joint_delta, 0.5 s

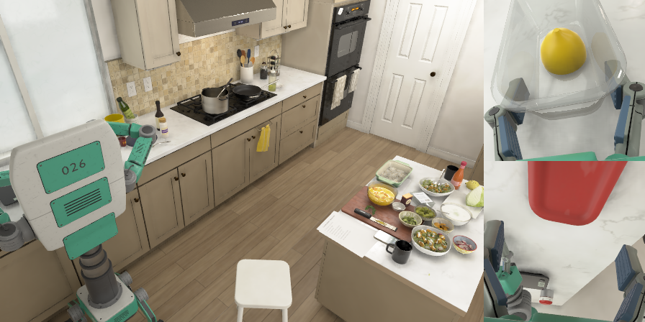R joints 117 58 79 104 123 82 -44, 475 -278 282, 0 39 -92, -100 0 0, 105. L joints 109 10 58 83 0 0 114, 630 -116 209, 41 -81 -42, -89 -45 0, 78. Torso joints 218. Base. Camera -1477 385 1427, 58 -61 -54, -73 -68 0

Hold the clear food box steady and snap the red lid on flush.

R500500500500500500499500 L500500499500500500500495 B500500500
